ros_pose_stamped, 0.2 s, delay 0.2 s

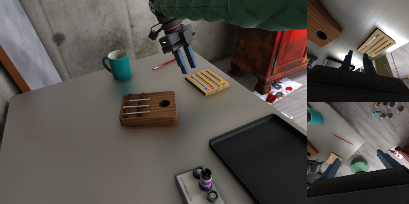R 896 -166 1145, 0 0 -100, 0 -100 0, 110. L 818 140 953, -36 20 -91, -52 -85 2, 32. Camera 744 758 1314, 25 -74 -62, -97 -24 -11
right_pose: {position: {x: 0.8959, y: -0.1657, z: 1.1451}, orientation: {x: 1.000, y: 0.000, z: -0.001, w: 0.000}}
right_gripper: {position: 0.1100}
left_pose: {position: {x: 0.8184, y: 0.1398, z: 0.9532}, orientation: {x: -0.941, y: 0.266, z: 0.204, w: 0.047}}
left_gripper: {position: 0.0319}

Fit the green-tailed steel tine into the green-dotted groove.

right_pose: {position: {x: 0.8962, y: -0.1648, z: 1.1450}, orientation: {x: 1.000, y: 0.000, z: 0.000, w: 0.001}}
left_pose: {position: {x: 0.8718, y: 0.2141, z: 0.9537}, orientation: {x: -0.966, y: 0.117, z: 0.231, w: 0.020}}
